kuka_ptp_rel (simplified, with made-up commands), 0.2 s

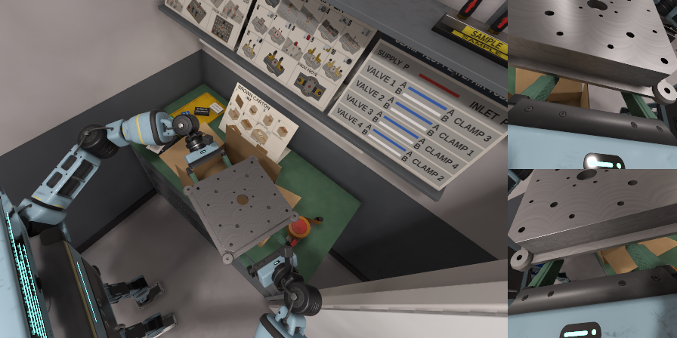R joints 111 37 -76 63 -42 78 124, 574 -147 1300, 3 86 -51, 100 -4 -1, 110. L joints 115 35 -86 67 -36 69 123, 573 99 1298, 5 -86 -51, -100 -5 -1, 110. Torso joints 504. Base. Camera 405 -232 2038, 35 36 -87, 83 -55 11

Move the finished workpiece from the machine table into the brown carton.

SET_base({forward 0.0, left 0.0, turn_left 1.29})
